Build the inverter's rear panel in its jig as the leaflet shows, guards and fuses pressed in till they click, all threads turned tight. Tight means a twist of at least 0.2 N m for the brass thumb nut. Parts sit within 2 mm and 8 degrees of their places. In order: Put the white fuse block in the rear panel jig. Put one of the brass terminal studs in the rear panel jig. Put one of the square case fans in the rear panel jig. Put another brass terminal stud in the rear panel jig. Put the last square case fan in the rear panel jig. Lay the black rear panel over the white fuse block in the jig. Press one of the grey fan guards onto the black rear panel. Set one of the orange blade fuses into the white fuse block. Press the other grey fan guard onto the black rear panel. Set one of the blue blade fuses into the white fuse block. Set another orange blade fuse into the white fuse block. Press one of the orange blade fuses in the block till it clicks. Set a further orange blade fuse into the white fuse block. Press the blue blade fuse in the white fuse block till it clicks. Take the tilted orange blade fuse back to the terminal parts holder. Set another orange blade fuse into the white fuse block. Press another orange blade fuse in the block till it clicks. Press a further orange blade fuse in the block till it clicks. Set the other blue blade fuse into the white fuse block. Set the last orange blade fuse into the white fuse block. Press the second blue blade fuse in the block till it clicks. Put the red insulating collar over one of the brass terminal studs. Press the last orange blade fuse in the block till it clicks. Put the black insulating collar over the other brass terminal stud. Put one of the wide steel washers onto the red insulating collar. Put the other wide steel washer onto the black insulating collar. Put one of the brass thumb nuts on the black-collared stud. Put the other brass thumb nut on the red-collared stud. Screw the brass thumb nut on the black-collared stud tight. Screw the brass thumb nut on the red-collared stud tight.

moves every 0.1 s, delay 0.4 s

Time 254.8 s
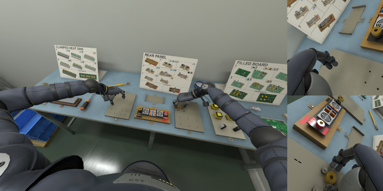C549 R571648348500600500402500518034t515523624i524571625m507571625r490541566l479539560e614589272 L461631350500600500433500426064t515493624i523415626m506414625r490460566l478461559e381561289

Rt500504500i500495500m500495500 L519501494500485500500t500498500i500504500m500505500
Rt500504500i500495500m500495500 L519500494500484500500t500497500
Rt500499500i499494500m500498500 L519501494500484500500t500498499i500503499
Rt501503499i499498499l500500499 L519500495500485500500t500493499i500504499m500504499r500499498l501500498
Rt501509497i499497498m499497498r500500498l501501498 L519500495500485500500t500499500i501500500m500499500r500499500l501500500
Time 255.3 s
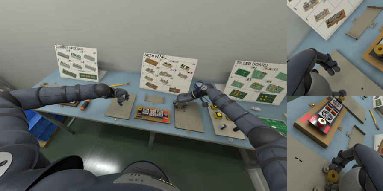C549 R571649348500600500402500518023t515527624i524565626m507565625r490541566l479539560e613589272 L471631347500600500456500410036t515479625i523428626m506427625r490460566l478461559e387565296

Rt502513497i499496498m499496498r500500497l501500497 L520501494500485500500m500499500r500500501
Rt501511497l501500497 L520502493500485500500l500500501
R500498500t500507499i499496499m500497499r500500497l501500497 L519502494500485500500i500499500e529510518
R500496500t500506499r500500497 L519503494500485501500
R500490500r500500497l500500498 L519503494500485501500
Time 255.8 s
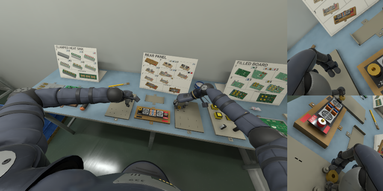C549 R571649348500600500402500518020t515529624i524563625m506564625r490541564l479539558e613589272 L483631344500600500486500401031t515476624i524430625m506430625r490460566l479461559e398572305

R500484500i500496499r500500497l500500498 L519503494500484500500
R500486500 L519505494500485500500
R500493500r500501497l500501498 L518508494500486500500
R500498500 L513513496500490500500
L506517499500495500500
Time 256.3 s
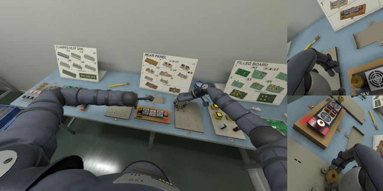C549 R571645348500600500402500518020t515528624i524563625m506564625r490540560l479539554e614588272 L492633341500600500512500401032t515476624i524430625m506430625r490460566l479461559e414578313

Rt500507498r499501499l500501499 L500514500
L499507499
hold
hold
R499499499500498500500
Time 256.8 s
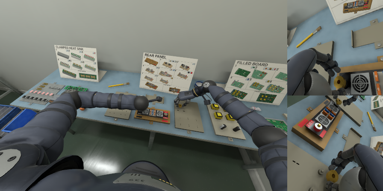C549 R571643348500600500402500518020t515528624i524563625m506564625r490541557l479540552e615587272 L497639339500600500527500404032t515476624i524430625m506430625r490460566l479461559e423585314

R494494496500489500500
R488489493500480500500e492492513
R484489491500473500500e488491518
R482491490500468500500
R482494489500466500500
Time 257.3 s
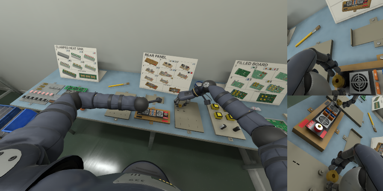C549 R569642347500600500400500507020t514529624i524563625m506564625r490542557l478541552e614587273 L497640339500600500527500404032t515476624i524430625m506430625r490460566l479461559e423585314

R482494490500467500500t501508498m500496498r500501499l500501499
R482495490500467499500t501509498i499496499m500495498
R482496489500467499500t501510498i499495499
R482497489500467500500
R482498489499467500500t501509498e477493516
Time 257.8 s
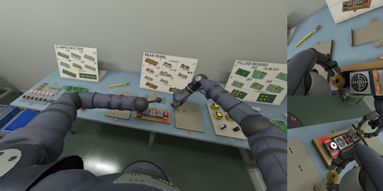C549 R560638342500600501413500451020t514529624i524563625m506564625r490542556l478542551e605583283 L497640339500600500527500404032t515476624i524430625m506430625r490460566l479461559e423585314

R482498489499466499500t501510497e477491516
R481497490500467500500t501509498e480485515 Le501496502
R481499489500467500500t501507498i499497499m500496499e482480515
R482500489500468500500t501508498i499496499e482477515
R485504490500471500500t501510498i499495499m500495499e482487512
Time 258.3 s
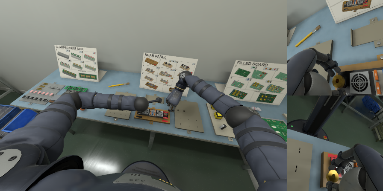C549 R551637337500600500453500412019t514529624i524563625m506564625r490543556l478542551e594580292 L497640339500600500527500404032t515476624i524430625m506430625r490460566l479461559e423585314

R488505493500477500500t501511497m500494498e485495507
R493504496499487500500t501509498m500495498
Rt500507498i500496498m500496498
hold
R500500499500500500500
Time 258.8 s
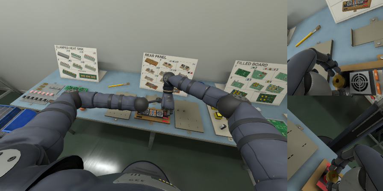C549 R543638332500600500506500400019t514529624i524563626m506564625r490543556l478542551e585573298 L497640339500600500527500404032t515476624i524430625m506430625r490460566l479461559e424584315

Ri499497500
hold
hold
hold
R500501500
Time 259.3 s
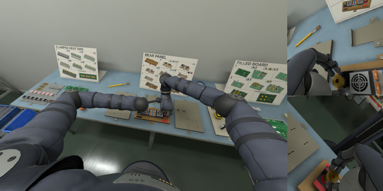C549 R542638331500600500510500400020t514528624i524563625m507564625r490543556l478542551e584573298 L497640339500600500527500404032t515476624i524430625m506430625r490460566l479461559e423584315

R500502500
R500503500
R500503500
R500502500
R500502500t502508499l500500501
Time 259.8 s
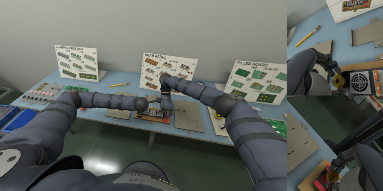C549 R542639331500600500510500400020t514529624i524563626m507564625r490543556l478542551e583573298 L497640339500600500527500404032t515476624i524430625m506430625r490460566l479461559e423584315

hold
hold
Rt501509498i499496499l501500500
Rt501510497i499496498m499495498
Rt502513496i499494498m499494498 Lt500496500i500504500m500504500
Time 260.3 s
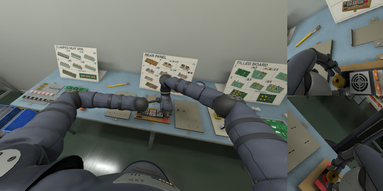C549 R542640331500600500510500400020t514529624i524563626m507564625r490543556l478542551e583574298 L497640339500600500527500404032t515476624i524430625m506430625r490460566l479461559e423584315

Rt502515496i499493498m500493498 L500500500500496500500t500495500i500505500
Rt502510498i500495499m500495499 L500500500500493501500t500495500i500505500m500505500
Rm500495498 L500500500500495501500t500496500i500505500m500505500
R501501500501502500500t501512497i499495498m500494498 L501500500500500500500t500501500i500505500m500505500
R500500499501511500500t501514496i499494498 L500500500500510500500t500498500i499501500m500500499r500500499
R499499499500522500500t502515495m500493497 L500500500500523500500t501491498i499502499m500501499r500500498l500500499
R499500499500536500500t502513497i499495499m499494498 L500500500500537500500t501484495i499505498m500504498r500500497l500500497
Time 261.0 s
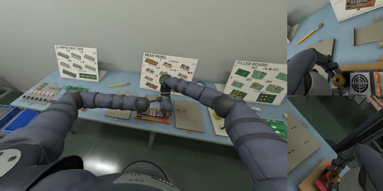C549 R542640331500600500510500400019t515529624i524562625m506564625r490543556l478542551e583574298 L497640339500600500533500406022t515472625i524435625m506435625r490460566l479461559e425585315

R499500499500547500500t502510497i499496499m499495498e531507485 L500500500500548500500t501484495i499507498r500500497l501500497e460476491
R499500500500552500500t502511497m499494498 L500500500500553499500i499509498m500507498r500500497
R499500500500552501500t502513496i499495498 L500500500499553499500r500500497l501499498
R500500500500548501500t502514496i499494498m500493497e539506474 L500500500499549499500t500486496i499509497r500500497l500500498e477472494
R501500500500544501500t503515496 L501500499500544499500r500500497l500500498e489466502
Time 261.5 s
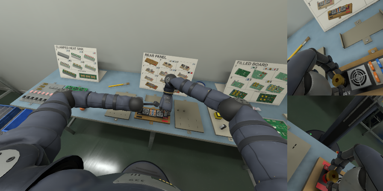C549 R542640331501600500461501408019t514529624i524562625m506564625r490543556l478542551e592576294 L498640339499600500483500401019t516470624i524435625m506437624r490460564l479461557e413579312

R500500500500539501500 L500500500500539499500r500500497l500500498
R500500500500532501500 L500500500499533499500
R500499500500528500500t502510498i499496499m500495498 L500499500499528499500r500499498l500499498
R500500500500526500500 L499499501500527500500
R500500500501527500500 L500500501501528500500e507502504
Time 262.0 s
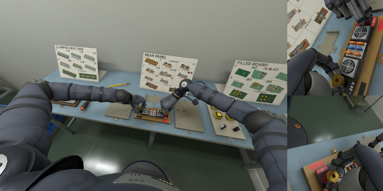C549 R542640331500600500403500475018t514529624i524562625m506564625r490543556l478542551e611579281 L498640339499600500411499454018t515470624i524436625m506438624r490460559l479460553e404563311

R500500500501529500500 L501500500500530500500r499499499l500499499e505518501
R500500500500530501500 L500500499499531500500
R500500500500532501500e509506485 L500499499499533499500
R499500500500536500500e504522481 L500499499500537499500r500499499
R499500500500540500500t502511497e497536478 L501500499500541500500
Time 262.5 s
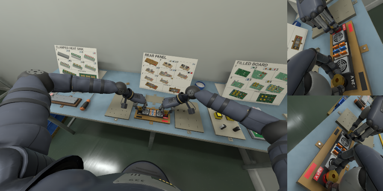C549 R542640331501600500402501521019t514529624i524562625m507564625r490543556l478542551e619578273 L498640340499600500400499498018t515470624i524436625m506438625r490459557l478459552e407561314

R501500500500544500500t502513496i499495498m499494497e492536482 L501500499500544500500
R501500500500547500500t503515496i499494498m499493497 L500499500500546500500
R500500501500549500500m499492497 L500500500500549500500
R500500501500551500500 L500500500501552500500e546498513
R501500500500553499500 L500500499501551500500
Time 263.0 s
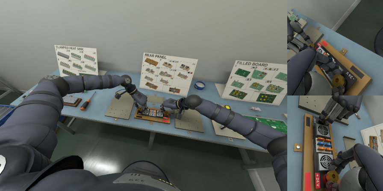C549 R542640331500600500444500583019t514529624i524562625m506564625r490543556l478542551e620590263 L498640339500600500428500569018t515470624i524436625m506438625r490458556l478459551e418567318

R501500500500554499500 L499499500501545501500
R500500500500551499500 L499500500500535501500t500491498i499505499m500504499
R500500499500545499500e456517517 L499500500500522501500t500498500i500501500m500501500e519495503
R500500499499536498500t501509498i499496499m500496499 Lt500501500i500499500m500499500
R500500499499522498500t500502500i500499500m500499500 L500500501501495501500t500502500i500497500m500497500
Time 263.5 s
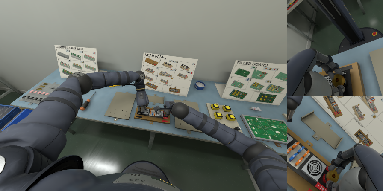C549 R542640331499600500525500597018t515529624i524562625m506564625r490543556l478542551e605605266 L498640339501600500500500600018t515470624i524436625m506438625r490458556l478459551e439568324

Rt500499500i500501500m500501500 L500500500501481501500t500503500i500496500m500496500
R500500500499495499500t501498500i500503500m500502500 L500500500500464500500t500503500i500496500m500496500
R500500500499481499500t501497500i500504500m500504500 L500500500500451500500i500498500e458503492
R500500500500464500500t500497500i500504500m500504500 L500500500500446500500
R500501500500452500500t500497500 L500500500500445500500m500498500r500500503l500500503e450497486
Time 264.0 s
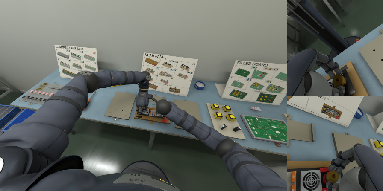C549 R542640331500600501571500570021t514528625i524563625m506565626r490543556l478542551e590611270 L498640339500600500507500600025t516473624i524433625m506435625r490458556l478459551e442567324

R501500499500447500500 L500500500500445500500i500499500r500501504l500501503
R500500499499447501500t500499500i500502500r500499502l500499502e543471486 L500499501500447499500r500502507l501502506
R500500499500452501500m500501500r500499504 L499499500501451499500
R500499500500456501500l501498505 L499499501501455500500r500501505l500500503e474479490
R500499499500462501500r500499506l500499504 L500500500500462499500r500500502l500500502
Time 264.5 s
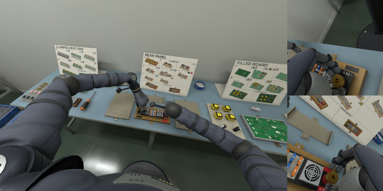C549 R542640332501600500513500599030t515524624i524567625m506569625r490543556l478542551e607603265 L498640339499600500423499564030t515476624i524431625m506431625r490458559l478459553e419567319

R500499500500468501500r500499505l500500503e513477504 L501499500500469499500r500500502
R500501500500472501500r500499505l500500502e511472510 L500500499500472500500
R500500500500473501500m501500500r500500502e509468514 L500500499500473500500l500500501e494498495
R500500500499472500500r500500502l500500501e505467516 L500500499500472500500
R500499500499471500500r500500501l500500501e500474516 L499500500500469500500
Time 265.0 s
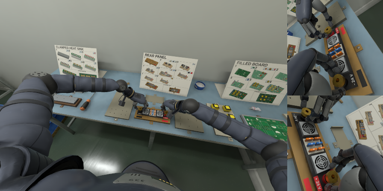C549 R542640331501600500437500577031t515523624i524569625m506570625r490541564l478540557e620590263 L498640340499600500401499488030t515476624i524430625m506431625r490460566l479461559e407559314

R500499501500470500500 L500499501501468500500
R501500500500468501500 L500500501501467500500
R500500500500462501500l501499501 L500500501501462500500
R500500499500457500500 L500500501500456500500
R499500500500452500500 L500500501500451500500e527526508
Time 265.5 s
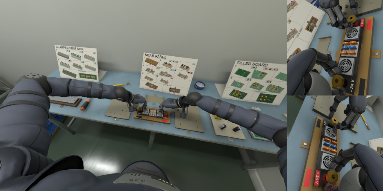C549 R542640331501600500406501535031t515523624i524569625m507570625r490540566l478540558e622577271 L498640339499600499422499438030t515476624i524430625m506431625r490460566l478460559e404563311

R499500500500448500500 L500500500501448500500
R499500500500446500500 L500500500501451501500e540522512
R500500500500446499500e458492532 L500501500500458501500
R500500500500446499500 L500500499500474501500
R500499500500446499500 L500500499500489501500
